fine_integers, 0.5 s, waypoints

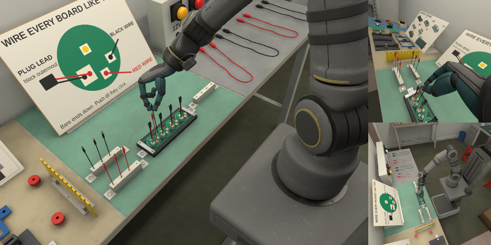R 434 80 141, -22 36 -91, 84 54 1, 0, tips 13 33 104, 14 46 106, 5 37 58. Base. Camera 18 404 635, 47 -49 -73, -75 -66 -4
43398,8023,14091,-13170,-24159,-3050,0,1292,3290,10420,1356,4600,10555,523,3672,5812,0,0,0

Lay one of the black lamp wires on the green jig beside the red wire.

43662,8183,12551,-13171,-24160,-3054,0,1290,3663,10331,1383,4327,10456,517,3668,5884,1,0,2
